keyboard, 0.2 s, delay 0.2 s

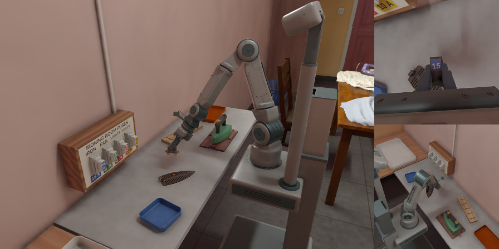R -89 699 1198, -59 81 -6, 34 31 89, 19. Base. Camera 816, -1 43 90, 100 2 0

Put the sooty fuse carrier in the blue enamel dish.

> a7 f4 s59 k4 q2 j1 x19
